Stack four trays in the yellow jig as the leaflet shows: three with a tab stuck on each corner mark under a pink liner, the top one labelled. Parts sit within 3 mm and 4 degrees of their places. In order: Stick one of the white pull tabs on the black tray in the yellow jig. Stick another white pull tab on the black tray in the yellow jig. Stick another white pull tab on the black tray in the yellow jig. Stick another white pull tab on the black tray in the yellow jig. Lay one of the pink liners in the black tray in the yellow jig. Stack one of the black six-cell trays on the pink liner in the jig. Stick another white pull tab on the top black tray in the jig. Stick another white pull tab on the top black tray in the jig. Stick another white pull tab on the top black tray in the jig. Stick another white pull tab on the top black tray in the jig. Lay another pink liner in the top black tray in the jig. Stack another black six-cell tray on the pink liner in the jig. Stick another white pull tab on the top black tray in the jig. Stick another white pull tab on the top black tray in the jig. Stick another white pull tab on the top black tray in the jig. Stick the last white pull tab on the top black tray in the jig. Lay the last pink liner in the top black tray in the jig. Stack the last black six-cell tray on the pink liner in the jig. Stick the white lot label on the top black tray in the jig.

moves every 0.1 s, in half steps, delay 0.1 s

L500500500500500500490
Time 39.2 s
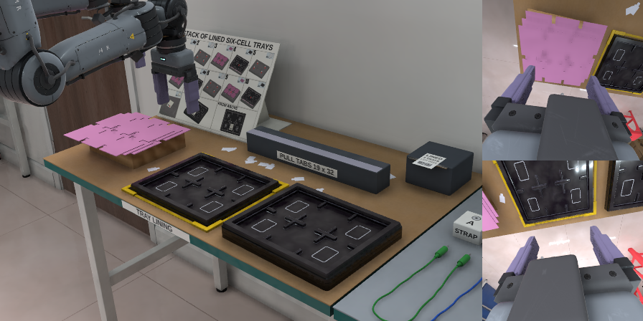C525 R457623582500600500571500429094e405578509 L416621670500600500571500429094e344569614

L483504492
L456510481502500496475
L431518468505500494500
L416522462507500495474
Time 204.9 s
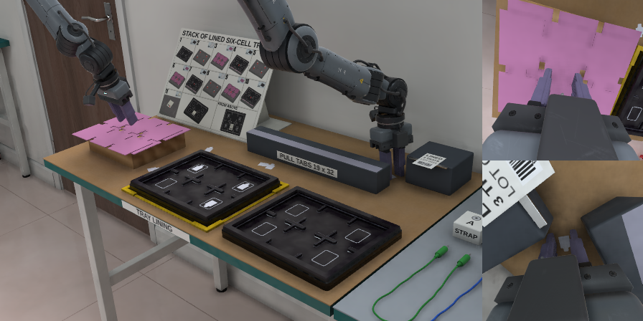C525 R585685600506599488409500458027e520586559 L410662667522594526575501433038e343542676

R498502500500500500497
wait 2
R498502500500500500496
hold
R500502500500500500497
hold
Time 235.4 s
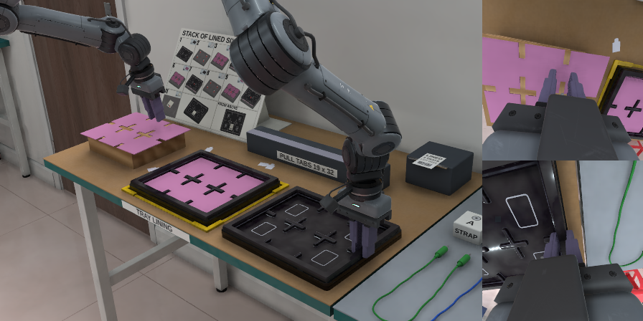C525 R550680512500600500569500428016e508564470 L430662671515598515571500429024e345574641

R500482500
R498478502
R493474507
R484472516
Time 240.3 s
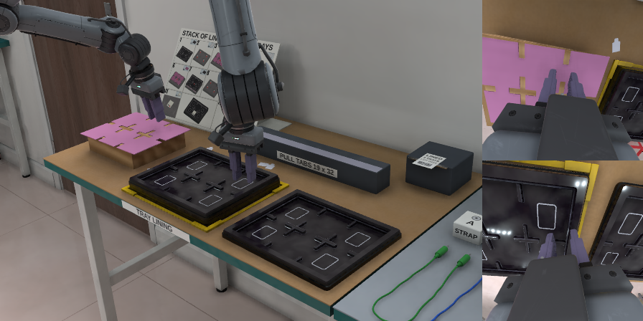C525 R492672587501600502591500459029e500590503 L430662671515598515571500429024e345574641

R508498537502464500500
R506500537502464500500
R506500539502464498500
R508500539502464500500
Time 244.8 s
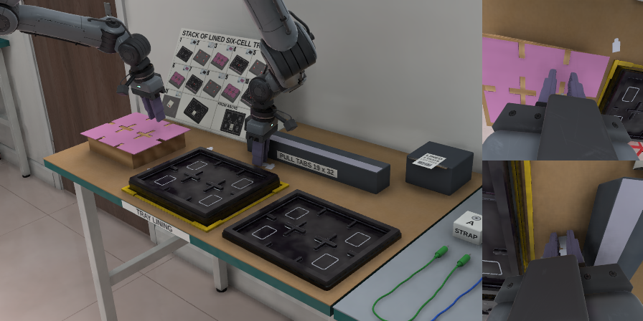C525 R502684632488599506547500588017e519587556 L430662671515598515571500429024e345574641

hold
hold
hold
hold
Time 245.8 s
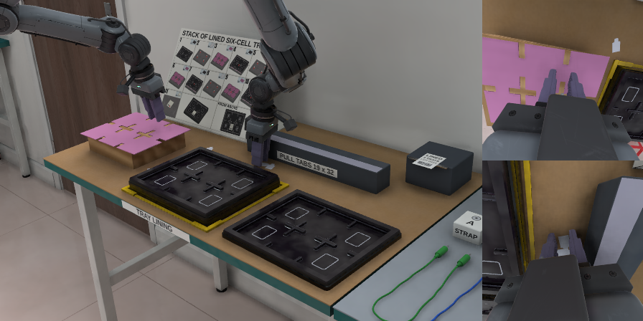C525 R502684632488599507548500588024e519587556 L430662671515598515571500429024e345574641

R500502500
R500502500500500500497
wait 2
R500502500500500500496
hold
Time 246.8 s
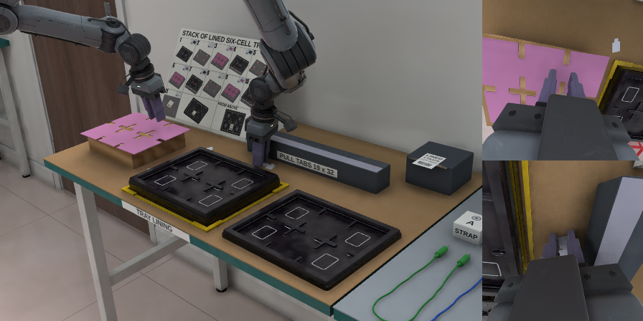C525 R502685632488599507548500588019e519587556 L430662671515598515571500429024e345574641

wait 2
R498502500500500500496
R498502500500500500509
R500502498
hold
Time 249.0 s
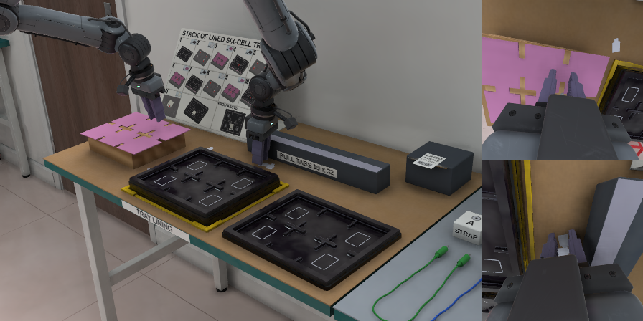C525 R502683632488599506547500588027e519587556 L430662671515598515571500429024e345574641

hold
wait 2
R500506500
R500510500
R500510500502502500500
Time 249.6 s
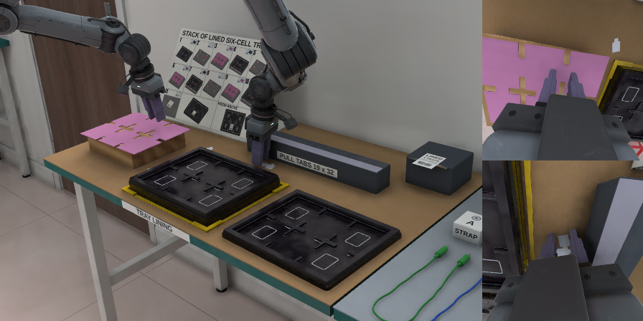C525 R502684632488599506547500588027e519587556 L430662671515598515571500429024e345574641

R500508502
R500506500
hold
R500504500500500500497
R500504500500500500496
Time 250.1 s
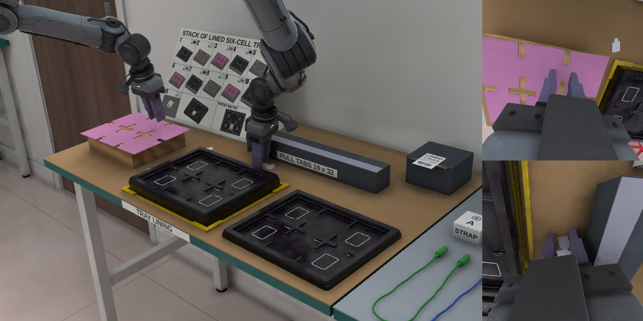C525 R502685632488599507548500588027e519587556 L430663671515598515571500429024e345574641

hold
hold
hold
R500504500500500500497
hold
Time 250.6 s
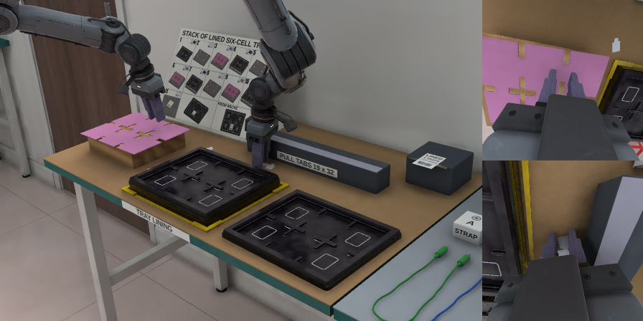C525 R502685632488599507548500588020e519587556 L430663671515598515571500429024e345574641

R500504500500500500497
hold
hold
R500504500502500500496
R500504500502500500509
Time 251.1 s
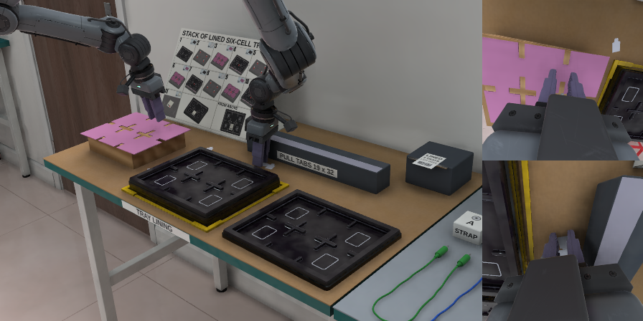C525 R502685632488599507548500588019e519587556 L430663671515598515571500429024e345574641

hold
R502504502500500500500
hold
R502504502500500500497
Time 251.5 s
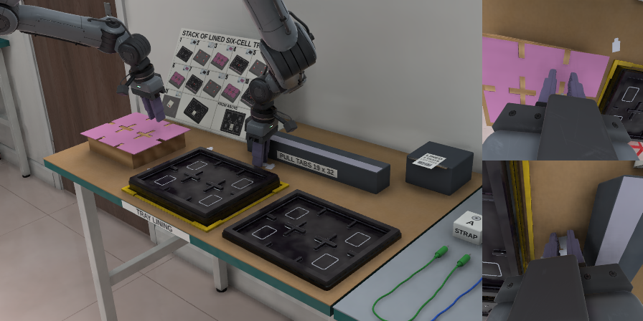C525 R502685632488599507548500588017e519587556 L430663671515598515571500429024e345574641

hold
hold
R500500502500500500496
hold
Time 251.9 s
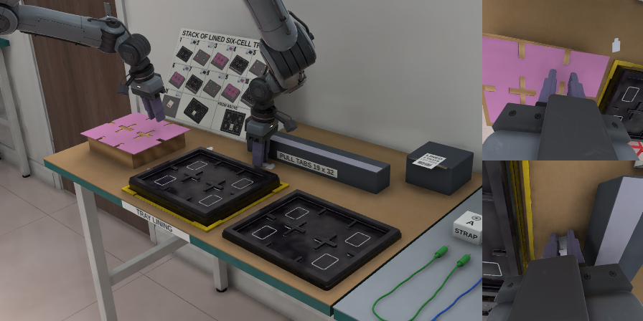C525 R502685632488599506548500588018e519587556 L430663671515598515571500429024e345574641

hold
hold
hold
R500496500
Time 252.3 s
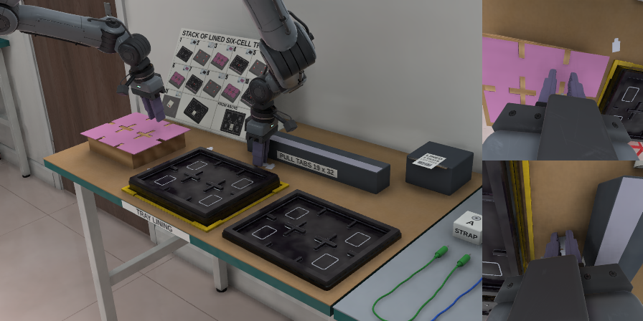C525 R502685632488599506548500588013e519587556 L430662671515598515571500429024e345574641

R500494500502498500513
R500494498
R500494498
R500496498
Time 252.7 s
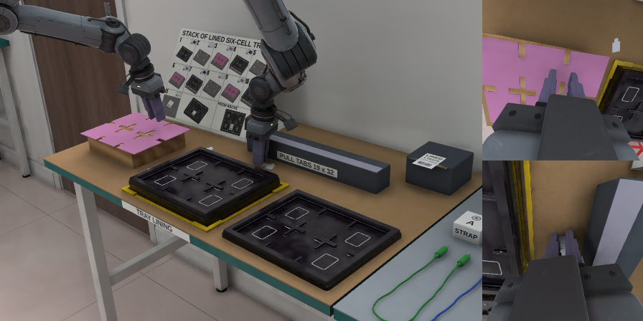C525 R502683632488599507547500588017e519587555 L430662671515598515571500429024e345574641

hold
hold
hold
R498506500
R498510498
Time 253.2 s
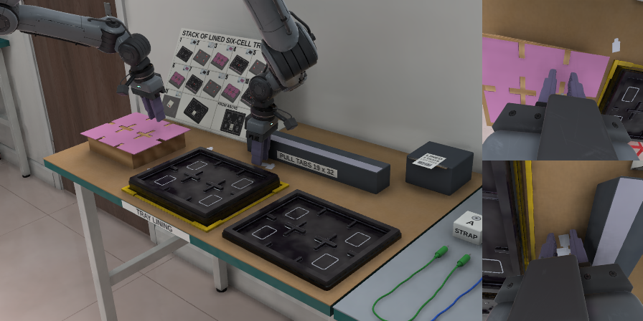C525 R502683632488599507548500588026e519587555 L430662671515598515571500429024e345574641

R500512498
R500512500498500500500
R500510500
hold
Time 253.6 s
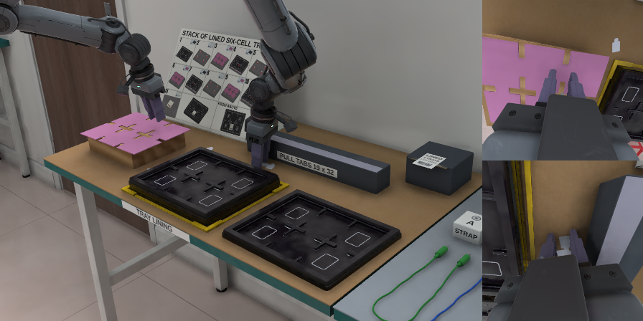C525 R502685632488599506548500588026e519587556 L430662671515598515571500429024e345573641

R498512496
R497512494
R495512491
R493512489
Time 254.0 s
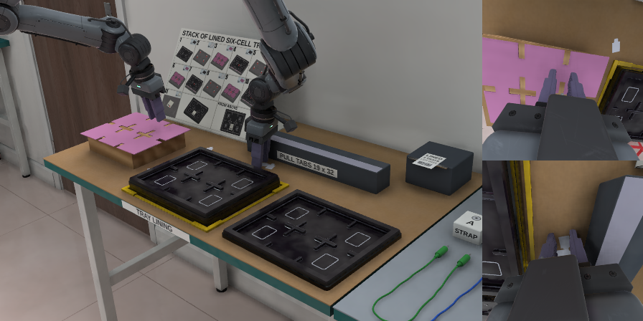C525 R502685631488599506548500588026e519587556 L430663671515598515571500429024e345574641

R491512487
R492512485
hold
R492512485
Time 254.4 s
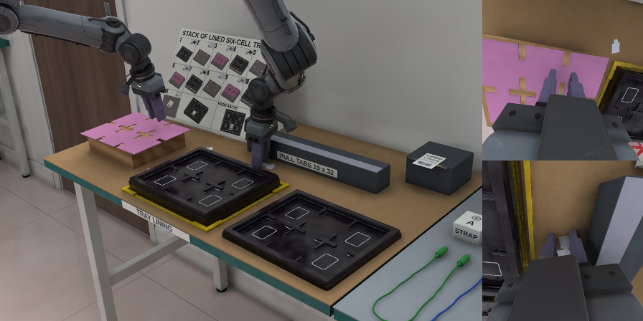C525 R502685631488599507548499588025e519587555 L431662671515598515571500429024e345574641

hold
hold
R492510483
hold
R492508485
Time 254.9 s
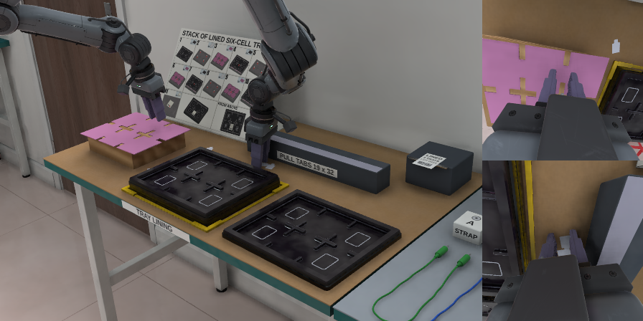C525 R502685631489599507548499588026e519587554 L430662671515598515571500429024e345574641

R492506485
hold
hold
hold
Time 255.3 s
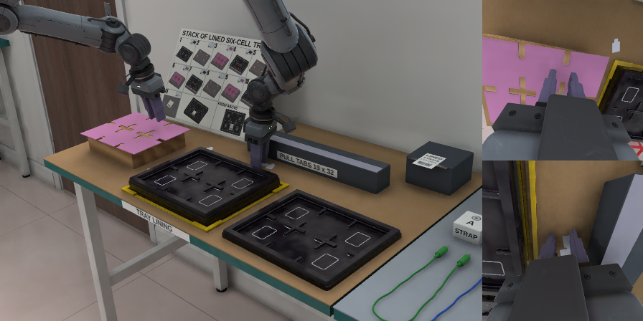C525 R501685630488599507548499588026e519588554 L430662671515598515571500429024e345574641

hold
R496502496
R498498498500502502493
R498492498
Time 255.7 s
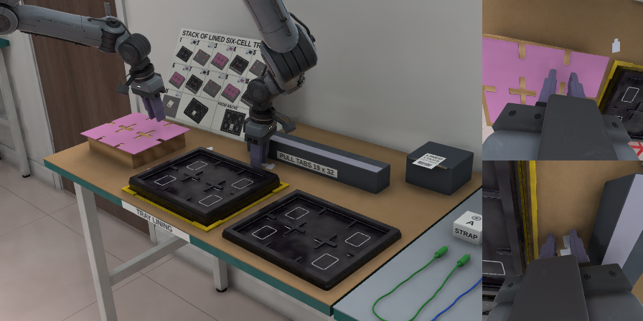C525 R501685630488599507548500588026e519588553 L430663671515598515571500429024e345574641

R496488498498500498486
R489494495493500487500
R481500492488500479500
R485502494492500485500
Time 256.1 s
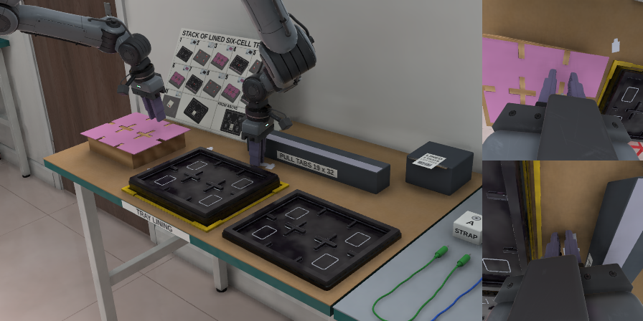C525 R498683628496600502548500588012e517588555 L430662671515598515571500429024e345574641

R496504498
hold
hold
hold
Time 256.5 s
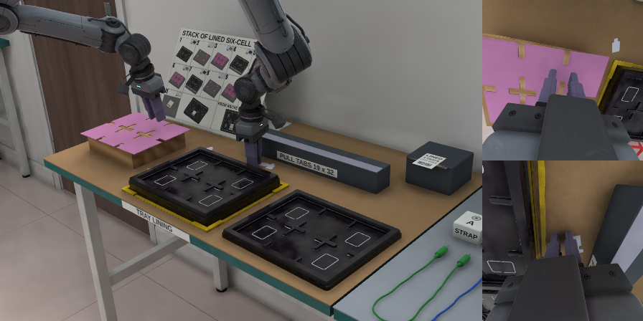C525 R498684628498600501548500588012e516588555 L430662671515598515571500429024e345574641

hold
R502504500
R502508500
R500508502
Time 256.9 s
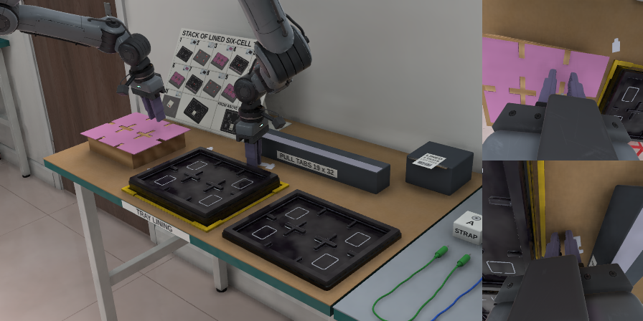C525 R498685628498600501548500588012e516588555 L430662671515598515571500429024e345574641

R500506502
hold
R502502502
R504504504
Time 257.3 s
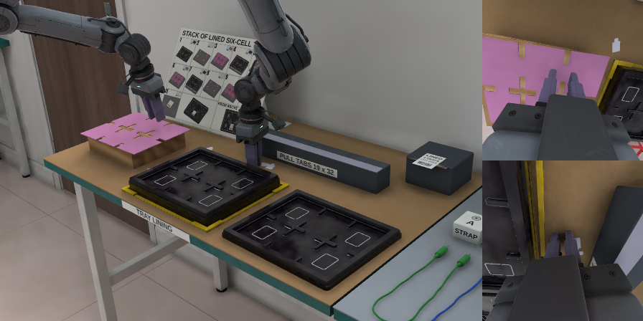C525 R498685628498600501548500588012e516588556 L430663671515598515571500429024e345574641

R503504506
R505504507
R505504509
R507504511
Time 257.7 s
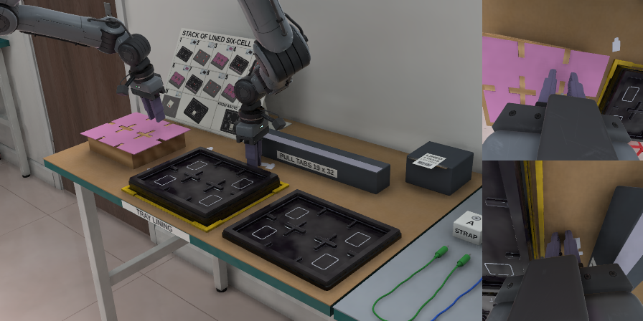C525 R498685628498600500548501588011e516588557 L430663670515598515571500429024e345574641

hold
R507504513
R509504513
R508504515
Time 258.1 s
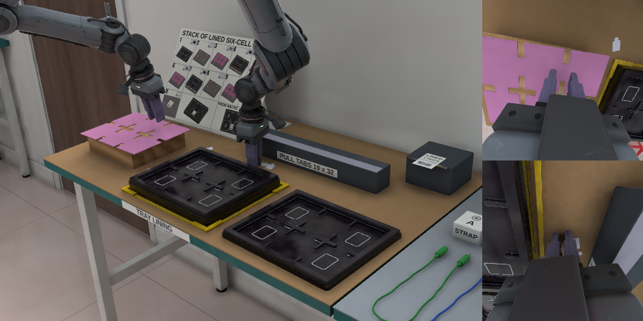C525 R498685629498600500548501588010e516588558 L430663670515598515571500429024e345574641

hold
R508504515
R503506506502498500500
R500504500
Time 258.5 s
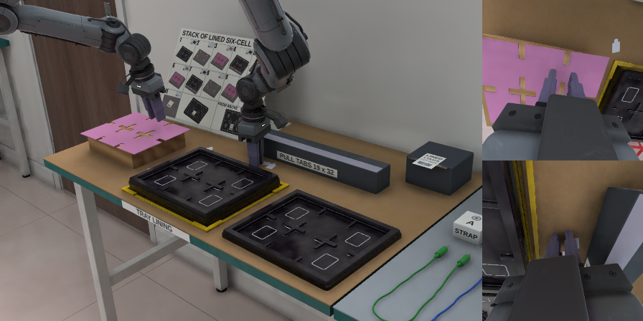C525 R499685631498600500548500588012e516587559 L430662671515598515571500429024e345574641

hold
R500504502
R504502504
R507498509
R507492509
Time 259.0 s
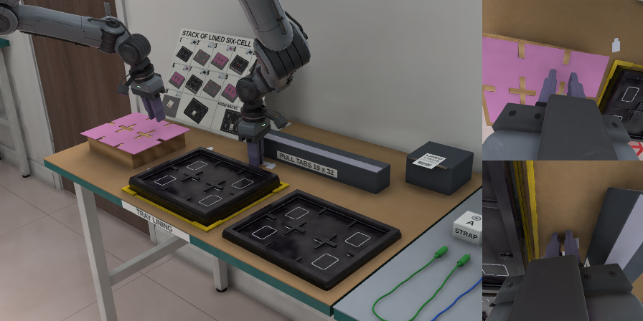C525 R500685631498600501548500588012e516587559 L430663671515598515571500429024e345574641

R505486507500500500511
R503488506503504506500
R503492510507508513500
R505496511505506509500
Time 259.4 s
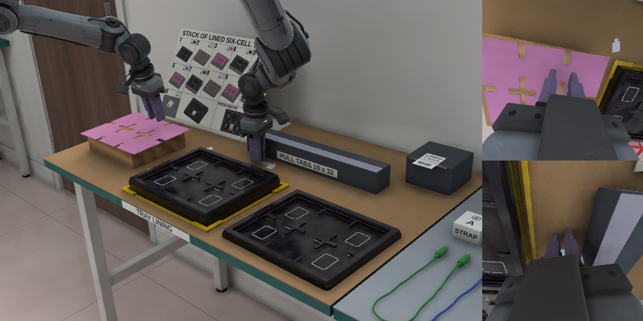C525 R501683633495600503550500587019e517587558 L430662671515598515571500429024e345574641

R505500511
hold
hold
hold
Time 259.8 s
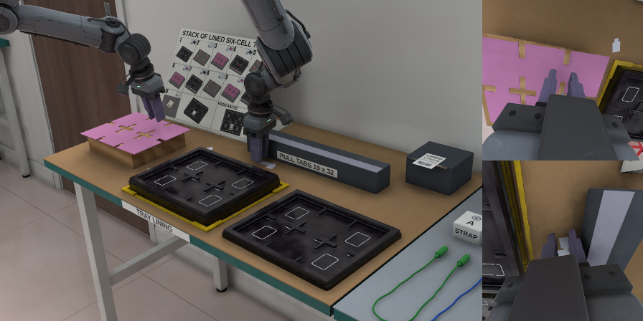C525 R502682635493600504551500586023e517587559 L430662671515598515571500429024e345574641

hold
hold
R500498500
R498498500
R498506500
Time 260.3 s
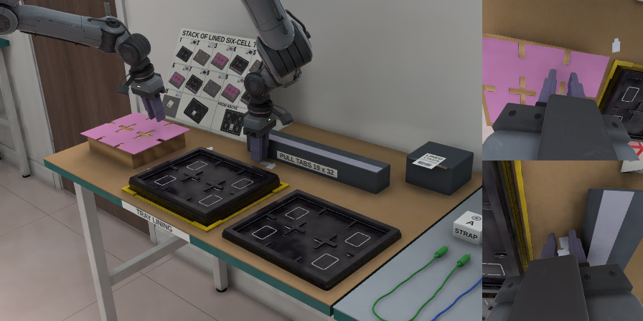C525 R502682635493600504551500586023e517587559 L430662671515598515571500429024e345574641

R500514500
R500514502
R500510502
hold
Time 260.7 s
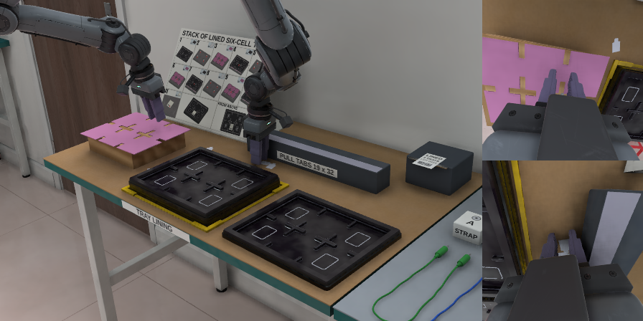C525 R501685635493600504551500586023e517587560 L430662671515598515571500429024e345574641

hold
hold
R500502498500500500497
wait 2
R500502498500500500496
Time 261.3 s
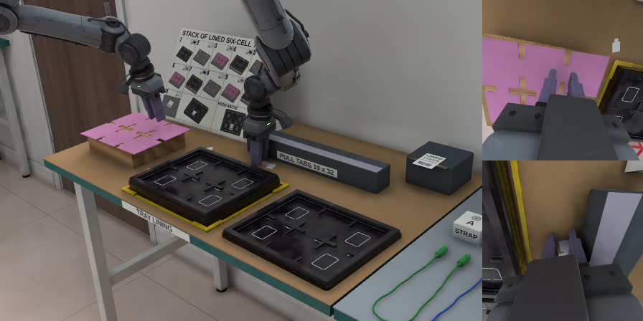C525 R502685635493600504551500586020e517587560 L430662671515598515571500429024e345574641

hold
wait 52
R500502500500500500497
hold
hold
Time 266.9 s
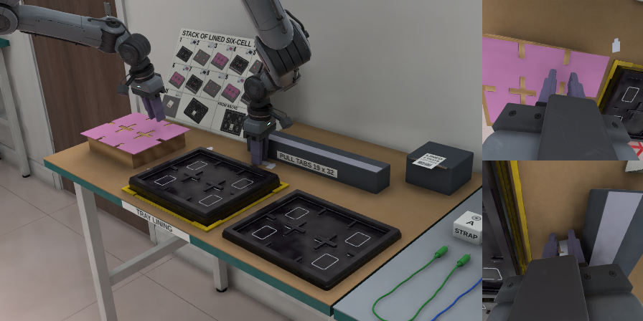C525 R502685635493600504551500586020e517587560 L430662671515598515571500429024e345574641

R500502500500500500496
R500502498500500500509
hold
hold
R498502500
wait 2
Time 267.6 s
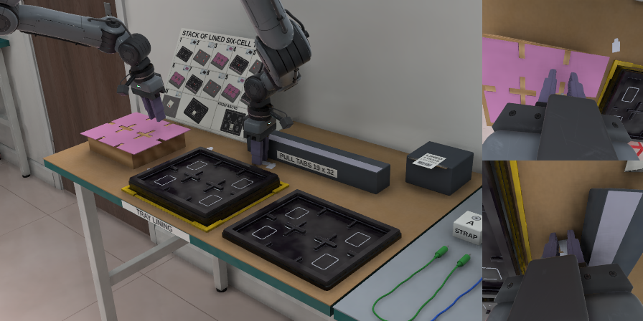C525 R502685635493600504551500586019e517587560 L430662671515598515571500429024e345574641

hold
R496502498502500504500
R492502497505500509500
R491502495507500513500
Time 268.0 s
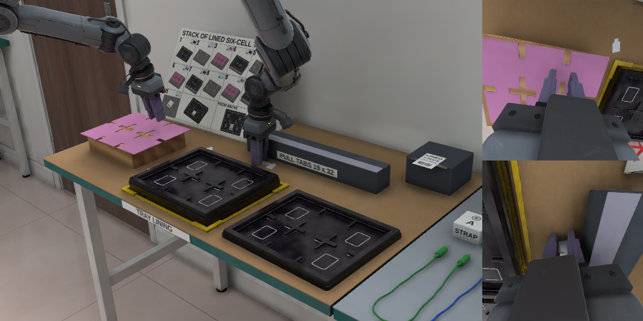C525 R501685635490599506551500586019e517587559 L430662671515598515571500429024e345574641

R489502491506500515500
R487502489508500517500
R487502490510500521497
R489502491511500523496
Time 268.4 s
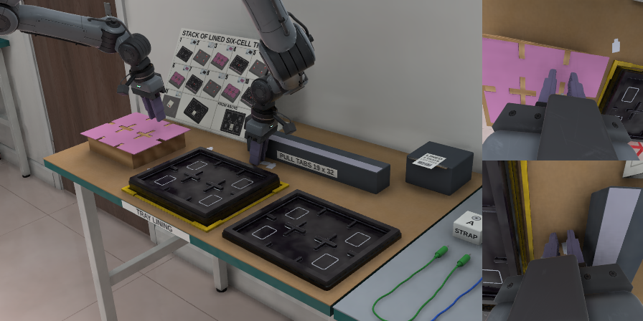C525 R500684634478597513551500586018e519588554 L431662671515598515571500429024e345574641

R489502493511500523500
R491502493506500515500
R492502497
R494500497500500502500
